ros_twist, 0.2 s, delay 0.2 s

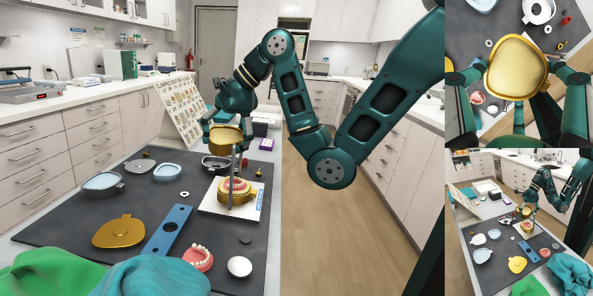R 428 -80 1071, 11 -19 -98, -93 -36 -3, 87, tips 0 -63 152, 49 28 153, -31 18 151. Base. Camera 275 485 1287, 27 -88 -38, -95 -32 5

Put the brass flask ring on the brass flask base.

twist: {linear: {x: -0.049, y: -0.005, z: -0.149}, angular: {x: 0.27, y: -0.01, z: -0.55}}
gripper: {position: 0.072}
thumb: {thumb_x: 0.000, thumb_y: 0.000, thumb_z: 0.000}
index: {index_x: 0.000, index_y: 0.000, index_z: 0.000}
middle: {middle_x: 0.000, middle_y: 0.000, middle_z: 0.000}
cmd_vel: {linear: {x: 0.000, y: 0.000}, angular: {z: 0.00}}
